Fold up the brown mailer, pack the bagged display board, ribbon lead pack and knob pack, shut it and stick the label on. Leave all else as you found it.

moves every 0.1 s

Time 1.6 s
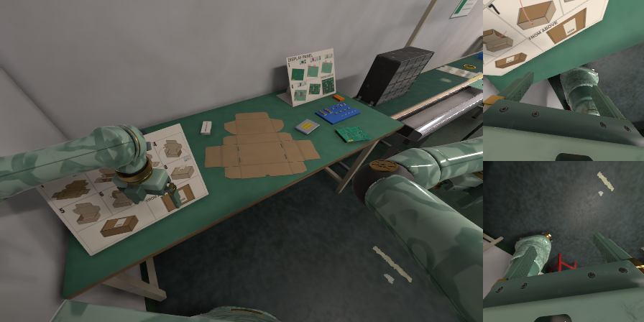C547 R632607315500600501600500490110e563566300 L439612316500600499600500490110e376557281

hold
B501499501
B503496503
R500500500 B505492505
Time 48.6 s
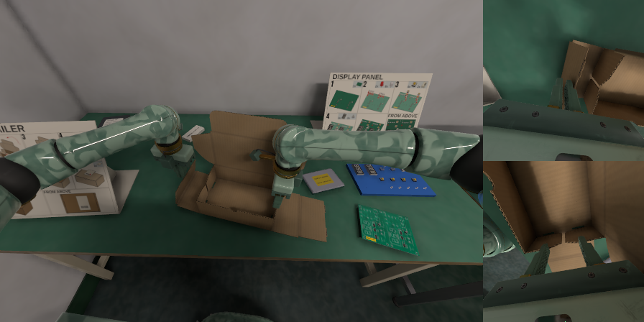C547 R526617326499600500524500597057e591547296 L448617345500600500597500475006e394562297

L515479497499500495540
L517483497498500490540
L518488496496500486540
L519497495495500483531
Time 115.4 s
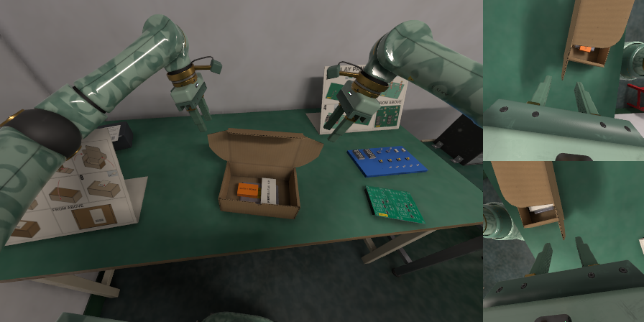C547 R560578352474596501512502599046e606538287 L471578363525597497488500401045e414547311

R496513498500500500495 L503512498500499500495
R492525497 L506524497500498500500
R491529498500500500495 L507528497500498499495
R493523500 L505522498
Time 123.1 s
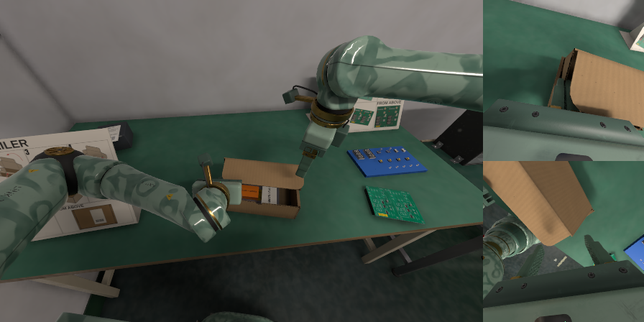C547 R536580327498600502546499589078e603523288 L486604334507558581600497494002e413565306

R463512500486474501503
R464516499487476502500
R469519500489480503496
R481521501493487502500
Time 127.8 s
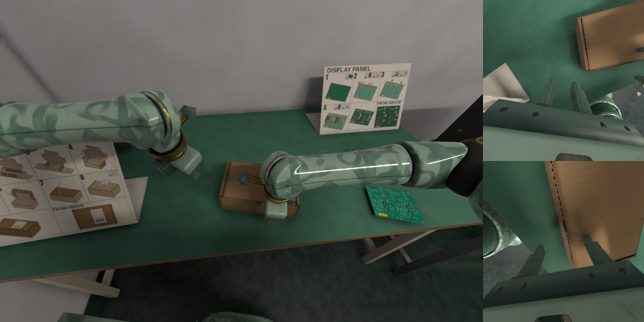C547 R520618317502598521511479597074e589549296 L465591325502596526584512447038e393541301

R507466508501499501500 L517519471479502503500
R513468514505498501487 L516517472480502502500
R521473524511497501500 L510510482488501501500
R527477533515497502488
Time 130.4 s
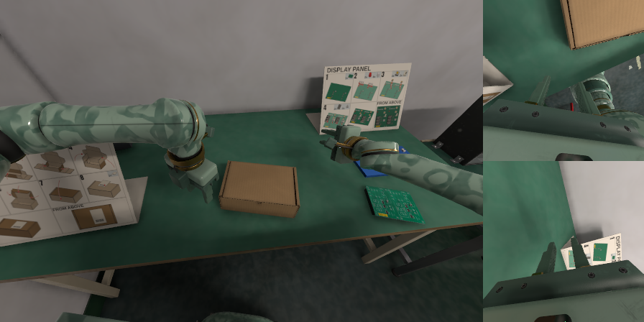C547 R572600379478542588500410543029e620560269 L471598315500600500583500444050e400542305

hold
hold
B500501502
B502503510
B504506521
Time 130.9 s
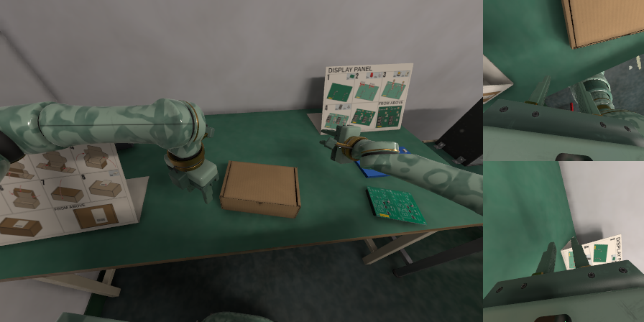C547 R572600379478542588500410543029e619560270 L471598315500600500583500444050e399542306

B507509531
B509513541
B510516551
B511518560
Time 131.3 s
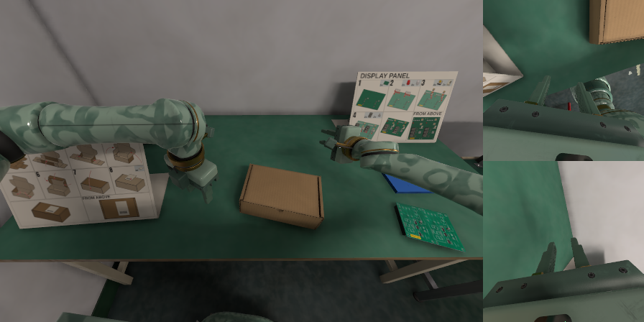C547 R572600379478542588500410543029e617560273 L471598314500600500583500444050e397542304

B513520567
B514522572
B514523577
B515524580
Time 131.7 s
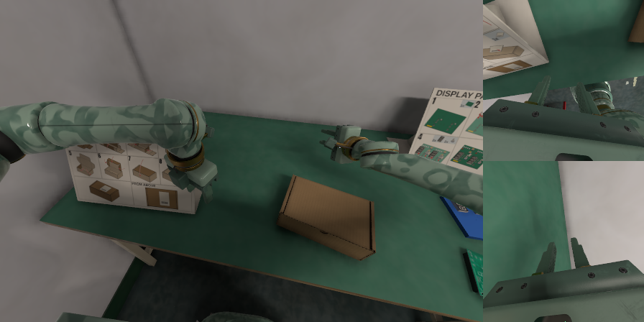C547 R572601379478542588500410543029e619560269 L471598314500600500583500444050e400542305

B515525581
B515525581
B515524579
B515523575
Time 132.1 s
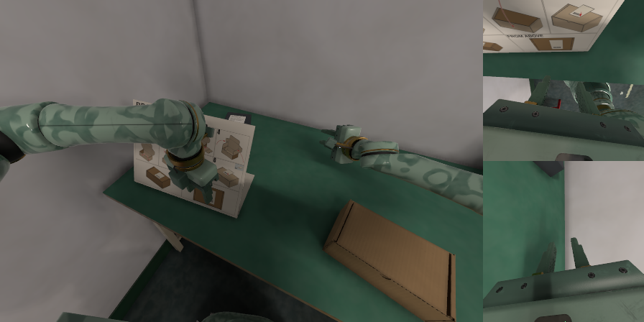C547 R572600379478542588500410543029e620560269 L471598314500600500583500444050e400542305

B514521570
B512519563
B511517556
B509515547
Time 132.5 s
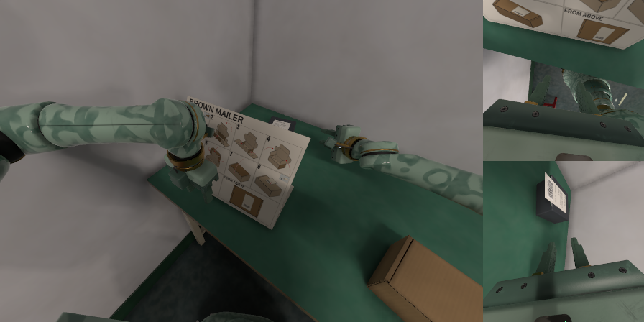C547 R572600379478542588500410543029e620560269 L471598314500600500583500444050e400542305

B507511537
B505508526
B503505516
hold
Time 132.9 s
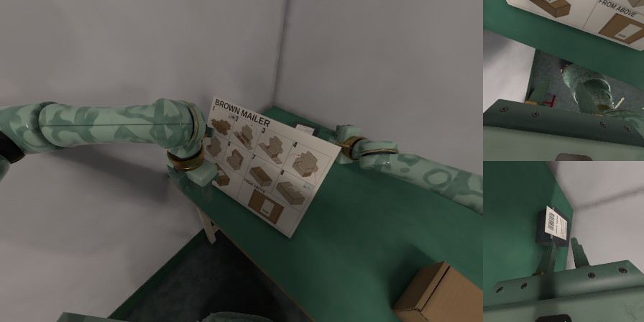C547 R572600379479542588500410543029e619560270 L471598314500600500583500444050e400542305

hold
hold
hold
hold
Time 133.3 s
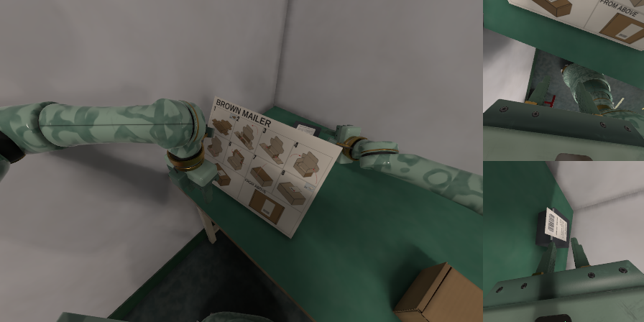C547 R572600379478542588500410543029e619560269 L471598314500600500583500444050e400542305

R488514504508500501500
R478529509516501502500
R477534510517502502500
R482529510515502502497
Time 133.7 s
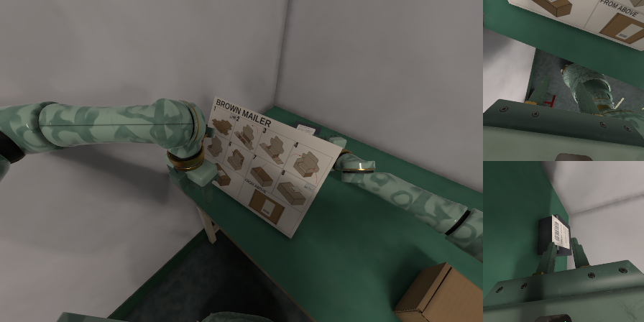C547 R566608381478529593502405530029e610579268 L471598314500600500583500444050e400542305

R488522510511502501497
R492517511507501500500
R496509513504501500500
R498505513502501500497
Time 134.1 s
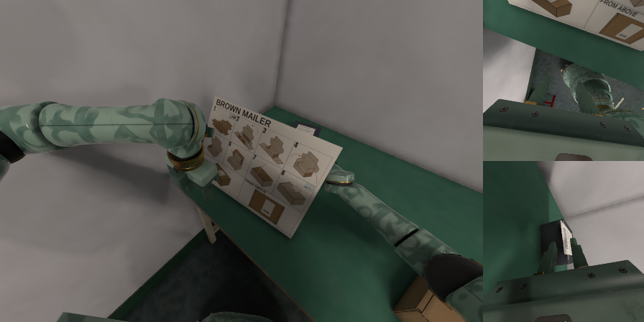C547 R561617387479516597504401517026e595594267 L471598314500600500583500444050e400542305

R499501513
R499500513
R499500508
hold
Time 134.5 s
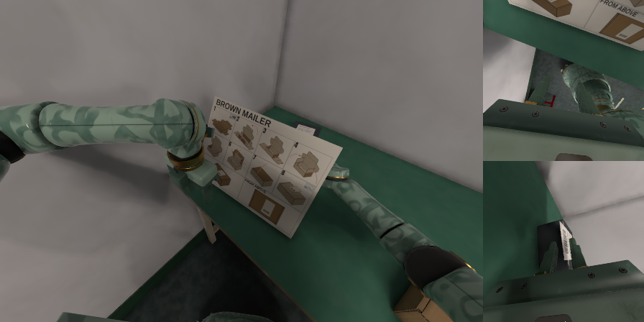C547 R560617392480515597503401516023e590594270 L471598314500600500583500444050e400542305

hold
R500499499500500500476
hold
hold
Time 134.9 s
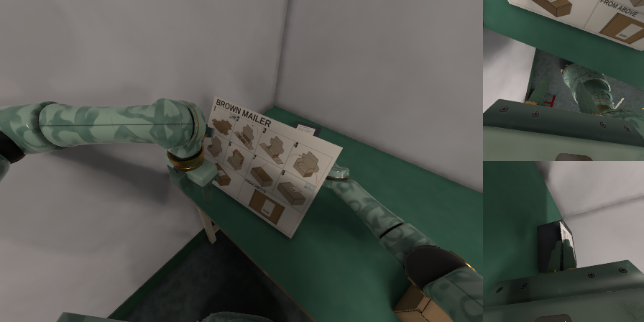C547 R560616392480514597504401515001e590594270 L471598314500600500583500444050e400542305

hold
R500502500
R500494501498500501500
R500485501496500503500
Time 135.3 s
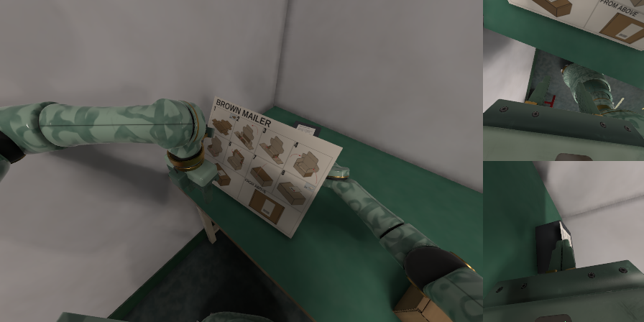C547 R560615392480514597505401515000e591594270 L471598314500600500583500444050e400542305

R501477503
R503472504500499501500
R506468504502500500500
R510465503503500499500
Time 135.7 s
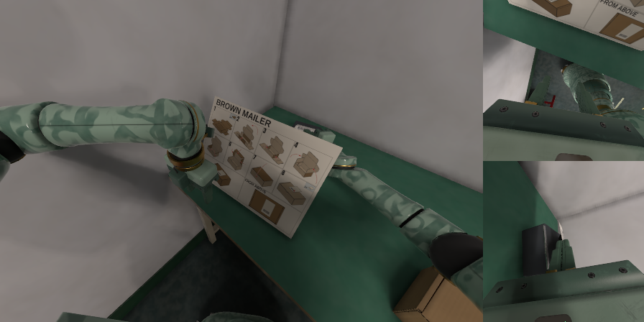C547 R562604394480515597507402516000e599585274 L471598314500600500583500444050e400542305

R517467497503499499500
R522471488502498500500
R522479472500495500500
R518488458500492500500
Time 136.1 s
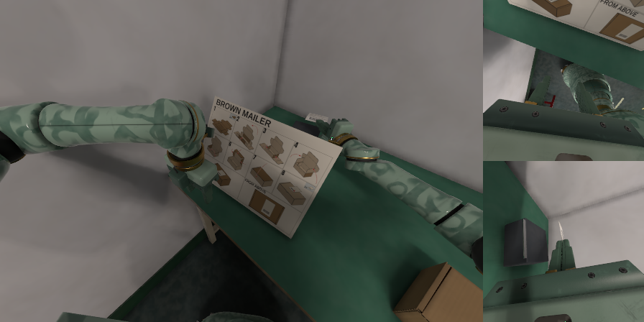C547 R570593389477513596506401514000e611576269 L471598314500600500583500444050e400542305

R515493449500490500500
R513495445501489500500
R512496444501488500500
R512497444500488500500
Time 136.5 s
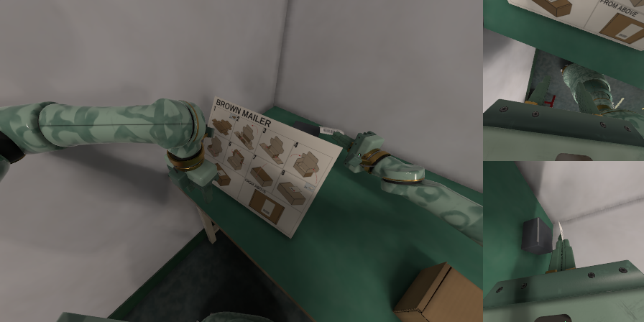C547 R575591369465512593504401515000e625573249 L471598314500600500583500444050e400542305

R512496445500489500500
R512496445501489500500
R513497444501488500500
R512497448500489500500
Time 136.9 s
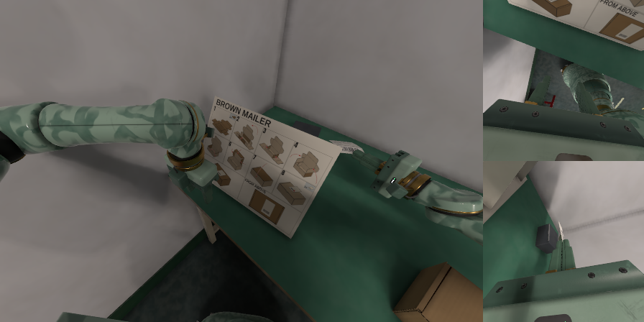C547 R581589346451513586502401515000e631569228 L471598314500600500583500444050e400542305

R507497467500493500500
R502499488
hold
hold
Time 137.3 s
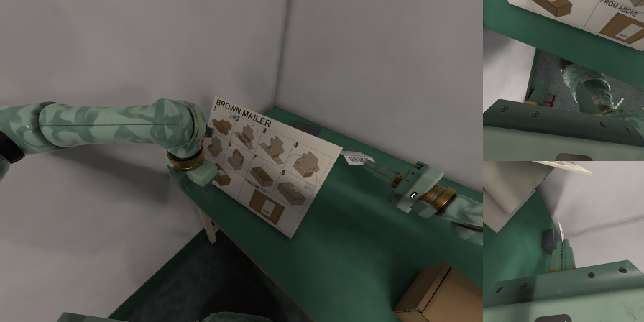C547 R584589334444513582500401516000e632566221 L471598314500600500583500444050e400542305

hold
R500499499
hold
B499498495
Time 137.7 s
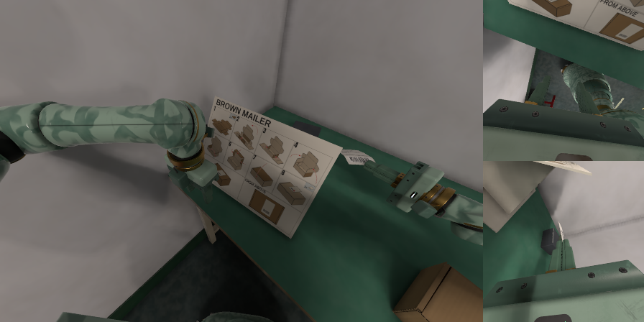C547 R584589334444513582500401515000e632566221 L471598314500600500583500444050e400542305

B497495485
B495491474
B494488463
B492484453
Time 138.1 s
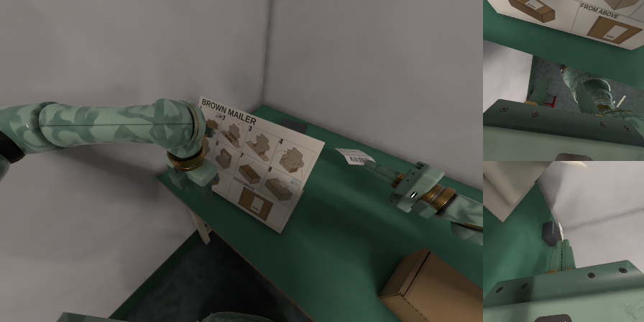C547 R584589334444513582500401515000e632566221 L471598314500600500583500444050e400542305

B489481445
B488479437
B487477430
B485475425
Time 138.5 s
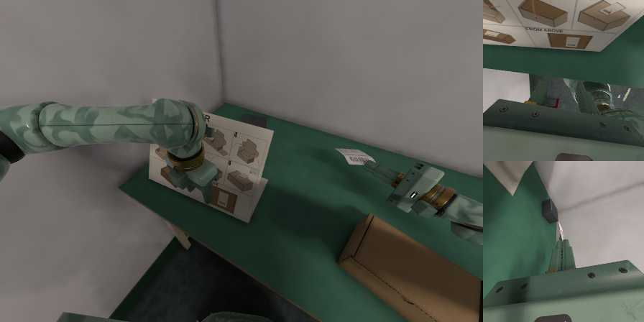C547 R584589334444513582500401516000e632566221 L471598314500600500583500444050e400542305

B484474421
B484473419
B484473419
B484474420
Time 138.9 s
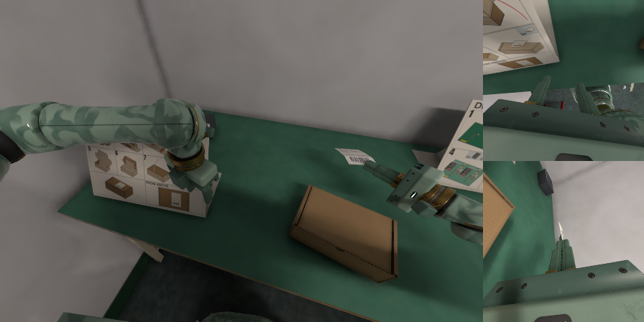C547 R584589334444513582500401516000e633566216 L471598314500600500583500444050e404542307

B485475422
B486476427
B487477433
B488480440
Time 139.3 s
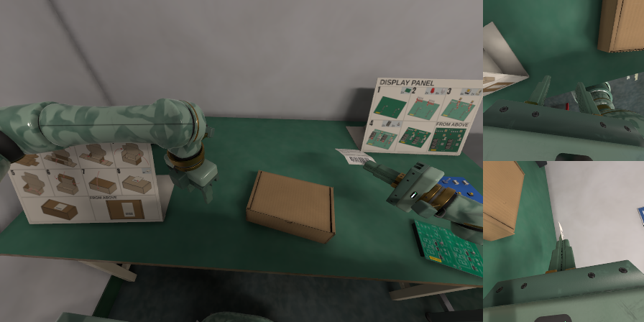C547 R584589334444513582501401516000e632566221 L471598314500600500583500444050e400542305

B490483449
B492486458
B494489468
B497493479
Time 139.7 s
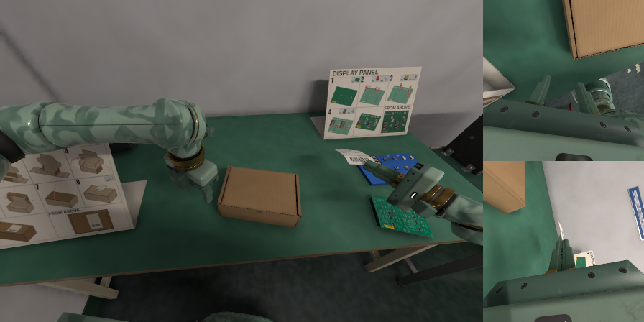C547 R584589334444513582501401515000e632566221 L471598314500600500583500444050e400542305

B499496490
hold
hold
hold
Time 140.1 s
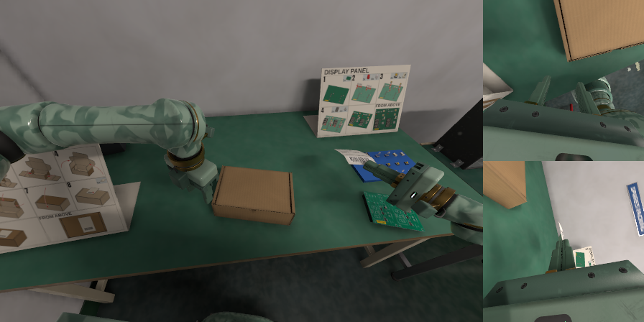C547 R584589334444513582500401516000e632566221 L471598314500600500583500444050e400542305

hold
R477501496 L517497511500495500509
R454503493 L534495523500489500518
R445503492500501500500 L542494529500487500500
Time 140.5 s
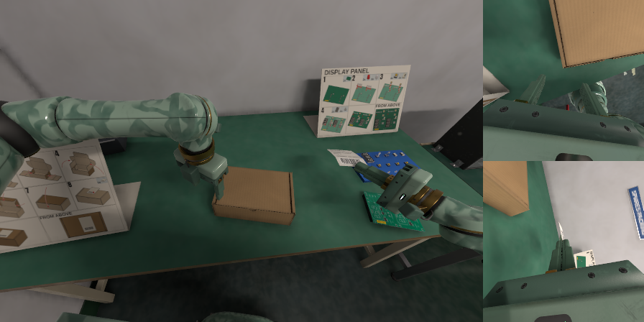C547 R574589333444513582500401516000e631568222 L478597319500600500587500450068e407541309

R445503491 L541494529500487500509
R443502490500501500500 L541493528501488500500
R443502490 L542493528501488499509
R444503490 L542493528501487499500
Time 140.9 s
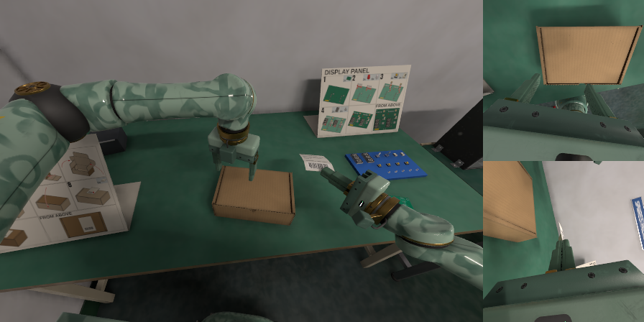C547 R551591330446513583501401515000e628575230 L495594332499600499594500467086e426538315

R444504491500500500500 L542493528501487499509
R444503491 L542493528501487500500
R444503490500501500500 L539494526501488500500
R445503490 L524496516501493499500
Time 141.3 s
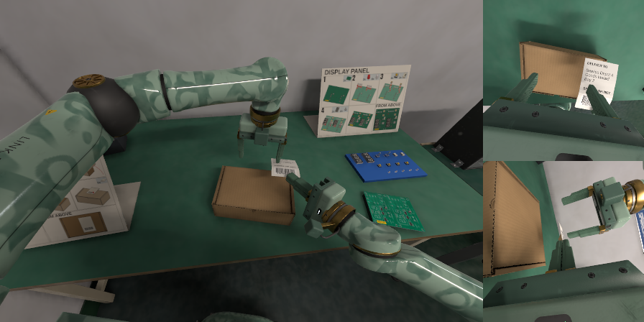C547 R527593326446513584501401515000e616589239 L513592344499600499599501485095e447536315

R448502491 L508498506501497499500
R466501495 L500499501
hold
R500500499
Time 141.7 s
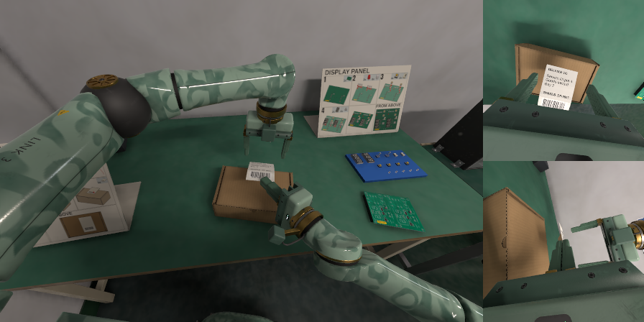C547 R513593323447513584501401515000e605599243 L515591345500600499599500488095e450536315

hold
hold
hold
hold
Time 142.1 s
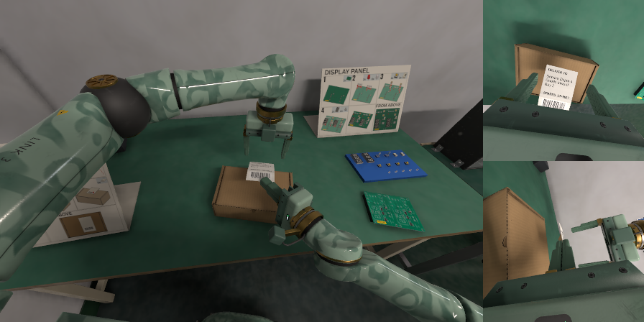C547 R513593323446513583501401515000e605599243 L515591345500600500599500488095e450536315

hold
R501499500
L501499500
R501500499
R501500499
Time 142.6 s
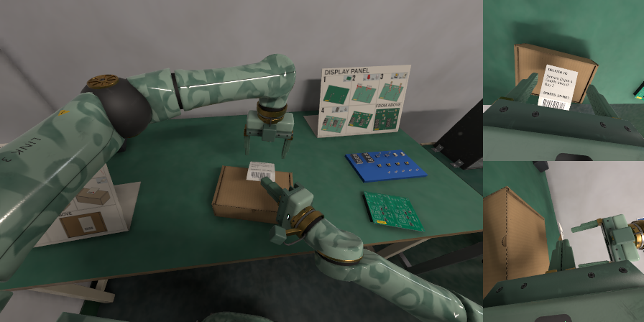C547 R513593323446513583501401515000e605598243 L515591345500600500599500488095e450536315

hold
hold
R501510499 L500508498500501500471
R502521497 L500517496500501500460
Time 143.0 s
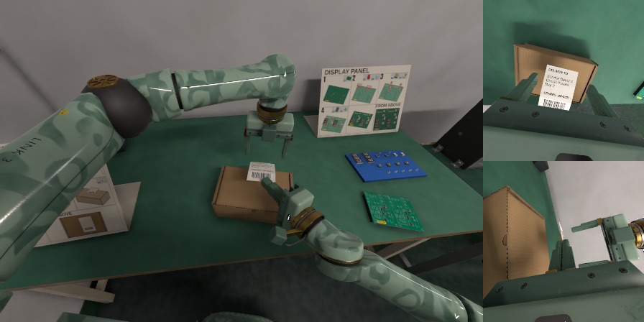C547 R513595323446513583501401515000e605599242 L515593345500600500599500487086e450536315

R502527496500499500500 L500522496500501500460e498517500
R502525496 L499521497500501500474
R502523496 L499522497
R501520496 L500523497
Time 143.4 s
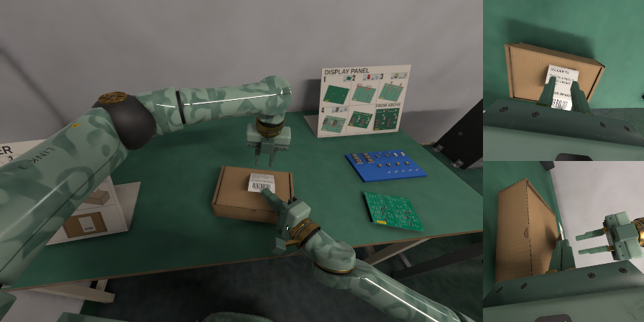C547 R514606322446513583501401515000e604601236 L515602344500600499599500486030e450543315

R501517497 L500523498
R500513497 L500523498
R499508498 L500521499
R500505499 L500518500
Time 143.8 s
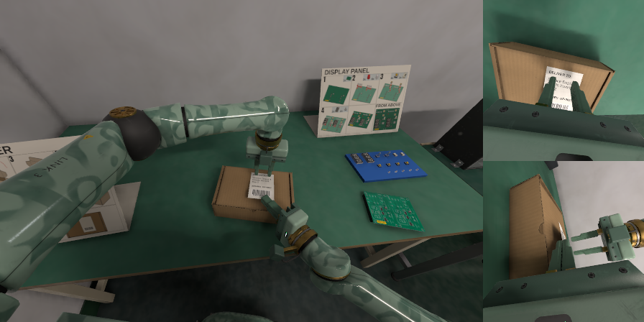C547 R514612321446513583501401515000e602603232 L515612343499600499599500486030e450549314

L500516501
L500514501
L501508501
L500505500
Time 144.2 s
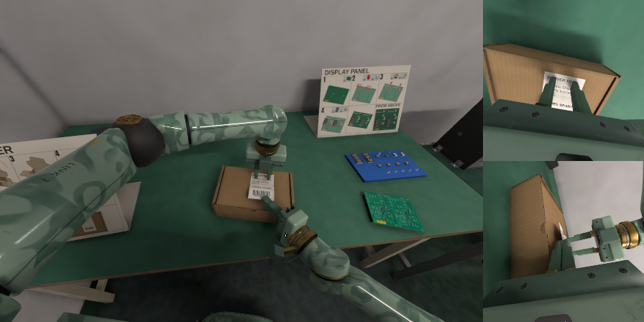C547 R515612321446513583501401515000e602603232 L515617344500600500599500486029e451552314

hold
hold
R499499499500500500513
R499499497500500500515
